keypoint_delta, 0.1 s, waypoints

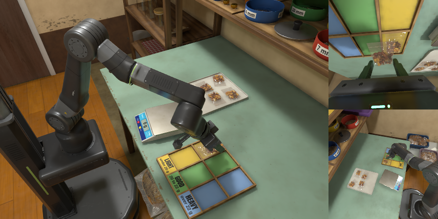R 151 696 558, 50 83 24, -44 0 90, 57. Base. Camera 781, -3 68 73, 100 5 0

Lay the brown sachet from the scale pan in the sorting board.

R530517477494502500499503493 B499499500
